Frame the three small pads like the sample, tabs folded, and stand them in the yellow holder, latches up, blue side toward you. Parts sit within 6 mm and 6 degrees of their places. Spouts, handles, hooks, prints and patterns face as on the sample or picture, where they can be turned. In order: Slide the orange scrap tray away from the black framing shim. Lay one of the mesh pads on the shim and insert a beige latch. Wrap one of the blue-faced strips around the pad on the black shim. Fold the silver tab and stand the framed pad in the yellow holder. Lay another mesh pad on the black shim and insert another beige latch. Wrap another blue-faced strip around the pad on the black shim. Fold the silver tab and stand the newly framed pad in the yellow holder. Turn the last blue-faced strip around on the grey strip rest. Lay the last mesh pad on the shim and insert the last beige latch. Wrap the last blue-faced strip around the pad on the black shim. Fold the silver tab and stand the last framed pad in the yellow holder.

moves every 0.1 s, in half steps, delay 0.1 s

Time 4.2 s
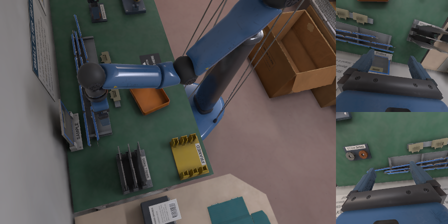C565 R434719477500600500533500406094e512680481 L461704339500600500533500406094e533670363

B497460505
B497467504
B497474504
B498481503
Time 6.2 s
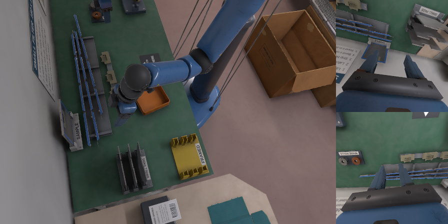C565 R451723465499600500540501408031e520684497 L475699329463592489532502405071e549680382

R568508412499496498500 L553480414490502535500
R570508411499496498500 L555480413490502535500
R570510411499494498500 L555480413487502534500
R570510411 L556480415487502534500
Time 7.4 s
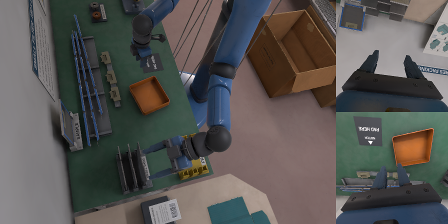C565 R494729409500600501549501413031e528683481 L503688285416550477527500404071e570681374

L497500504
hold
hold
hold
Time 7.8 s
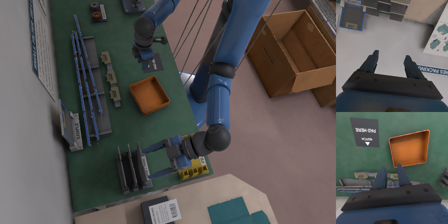C565 R495729408500600500549500413031e528682480 L503688286417550477527500404071e570681374

hold
R500508500e500508500 L500508500e500508500
R501520502e500522500 L500520500e500522500
R501534502e500536500 L500534500e500536500
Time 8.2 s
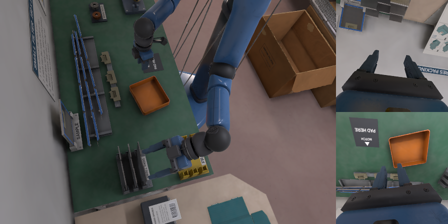C565 R495730408500600500549500413031e528683480 L503690286417550477527500404071e570682374

R500546500e500542500 L500544500e501542502
R500552500e501542502 L500552500e502544504
R500548500e501542502 L500550500e501542502
R500540500e500540500 L500540500e500542500
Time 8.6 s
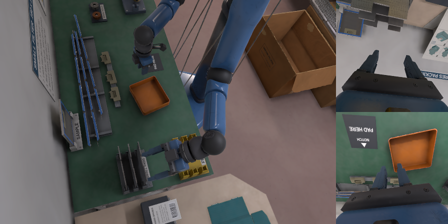C565 R495741408500600500549500413031e528692480 L503700286417550477527500404071e570691374

R500540500e500540500 L500538500e500540500
R500538500e500540500 L501538502e500540500
R500538500e500540500 L501538502e500540500
R500536500e500540500 L500536500e500540500
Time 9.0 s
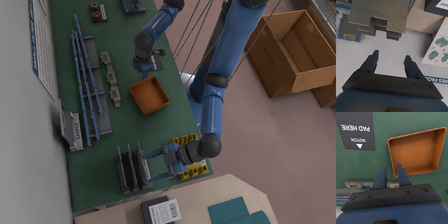C565 R495750408500600500549500413031e528701480 L503709286417550477527500404071e570700375

R500538500e500540500 L500538500e500540500
R500536500e500540500 L500536500e500540500
R500524500e499538498 L500524500e498536496
R500510500 L500508500
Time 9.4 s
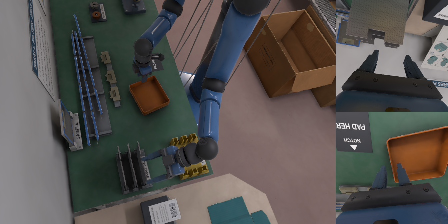C565 R495758408500600500549500413031e528709480 L503717286417550477527500404071e570709374

hold
hold
L501502502
hold
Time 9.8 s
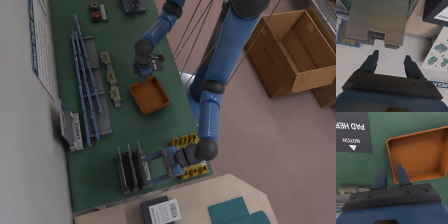C565 R495758408500600500549500413031e528712480 L503717286417550477527500404071e570711374

R500502500
R498510501
R498522501
R498530501
R500534500
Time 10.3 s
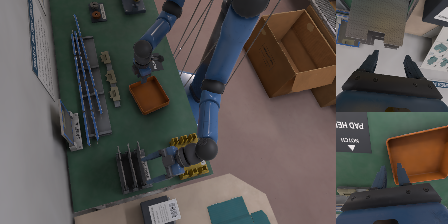C565 R495761408500600500549500413031e528712480 L503718286417550477527500404071e570711374

R500532500
R500526500
R500514500
hold
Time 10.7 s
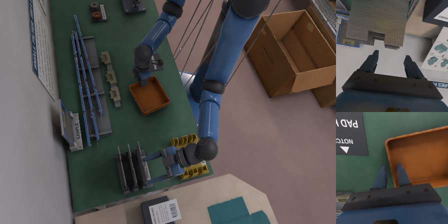C565 R495768408500600500549500413031e528712480 L503718286417550477527500404071e570711374

hold
R500498500500500500493
hold
hold
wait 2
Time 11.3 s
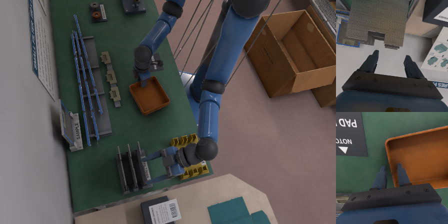C565 R495768408500600500549500413027e528712480 L503718286417550477527500404071e570711374

R501500502500500500493
hold
R500500500500500500494
hold
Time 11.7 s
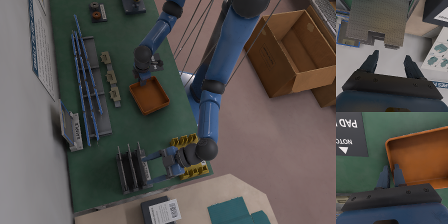C565 R495768408500600500549500413011e528712481 L503718286417550477527500404071e570711374

R500500500500500500497
hold
R500500500500500500497
hold
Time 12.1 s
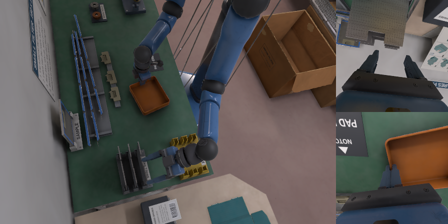C565 R495768408500600500549500413003e528712480 L503718286417550477527500404071e570711374

hold
R502498499
R504488498
R507478496500504500504
R516482487498516501500
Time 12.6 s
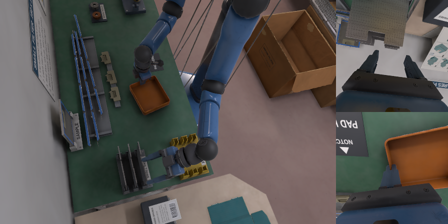C565 R496767408500600500548500412003e528712480 L503718286417550477527500404071e570711374

R527492478498528501500
R533498473499534498500
R533498473499534498500
R529502477499526498500
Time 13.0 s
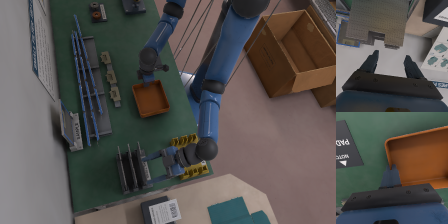C565 R501765403500600500528501404003e529712478 L503718286417550477527500404071e570711374

R521504484497518499500
R510512492497510499500
R502518499500504500521
hold
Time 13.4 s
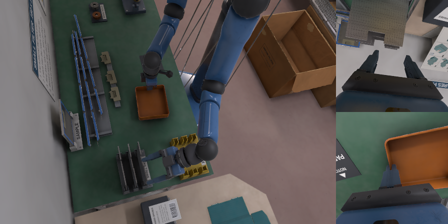C565 R505767400500600500516500401003e530711476 L503718286417550477527500404071e570711374

R500502500
hold
hold
hold
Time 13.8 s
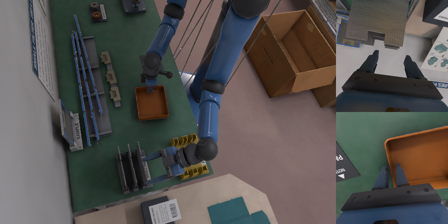C565 R505768400500600500516500401024e530711476 L503718286417550477527500404071e570711374

R501496502
R501480502
R498464501500500500526
R482452510500498500500
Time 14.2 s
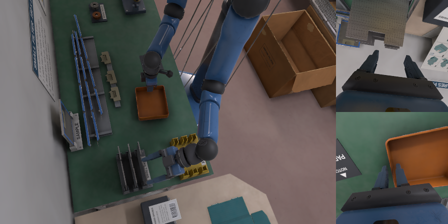C565 R505765400500600500516500401024e530711476 L503718286417550477527500404071e570711374

R464450522500496500500
R440466535500496500500
R418484547500494500500
R411494553500492500500
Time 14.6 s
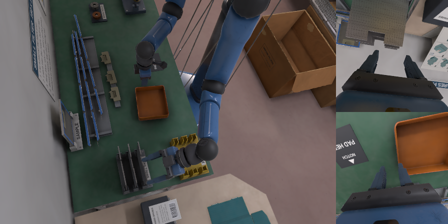C565 R495757406500600500519500402042e528711477 L503718286417550477527500404071e570711374

R409498554500492500500
R410502552500494500500
R410504552500494500500
R410506552501492502500
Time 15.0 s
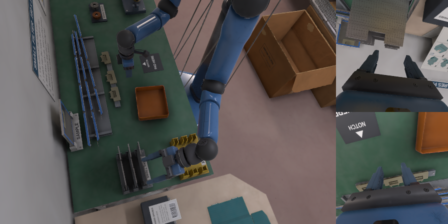C565 R475757418501600499525499403050e522711481 L503718286417550477527500404071e570711374

R411508553501492502500
R411510553501494502500
R410510552501494502500
R412512552501494502500
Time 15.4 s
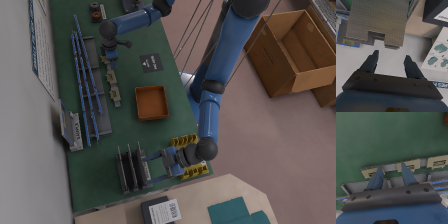C565 R455759429500600499530499405050e515710482 L503718286417550477527500404071e570711374

R418510550501494502500
R436508537
R457504526501498502500
R480502513
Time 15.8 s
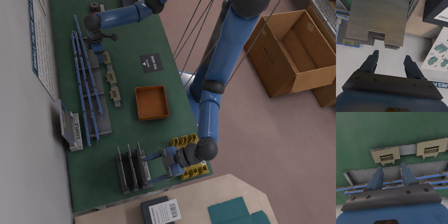C565 R438761439500600500533500406050e506707483 L503718286417550477527500404071e570711374

hold
hold
hold
hold
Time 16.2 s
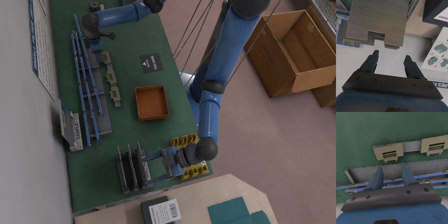C565 R437761440500600500534500406050e504706483 L503718286417550477527500404071e570711374

R500514500500498500500 L496514500
R500528500 L491528500
R501530502499500498500 L488534500
R501524502 L490530499
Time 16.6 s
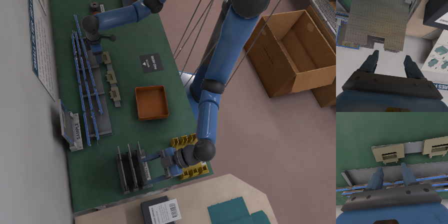C565 R437765440500600500535500406050e504706483 L502722286417550477527500404071e570711375

R500518500 L495524498
R500512500500500500480 L498516501500502500478
hold
R500500500 L500500500500500500500
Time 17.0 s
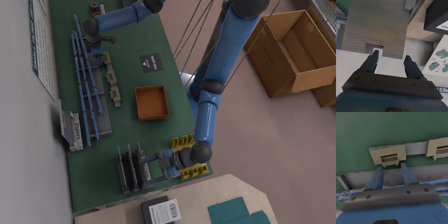C565 R437769440501600500534500406049e504706483 L500727286416550478526500403071e570711375

hold
L500500500
L500500500500500500495
R500496500500500500493 L500496500
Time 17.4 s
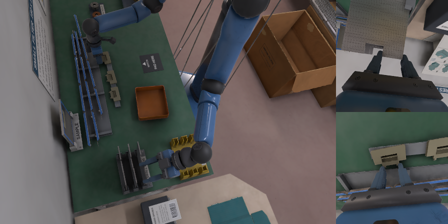C565 R437769440501600500534500406035e504706483 L500727286416550477526500403052e570711375

R500482500 L500478500
R505470504 L500454500
R527474517499504503500 L501430502
R554486532499506503500 L501422511502500499500
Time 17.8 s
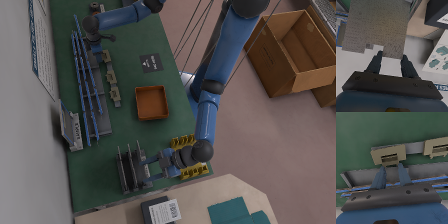C565 R438765440500600500534500406035e505706483 L500720286416550477526500403052e569711374

R572494540499506503500 L498442547502500492500
R576498543499508503500 L495468587505502484500
R563500536499508503500 L493488609507502480500
R541502525 L491498617507502480500
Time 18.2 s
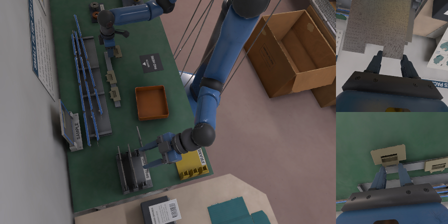C565 R453763449497600499528500404035e519713492 L500709298421558479526500403052e569712377

R520502512500502500500 L491504617509502479500
L493510616509502479500
R500500500 L494512617509502479500
L495514617507502480500
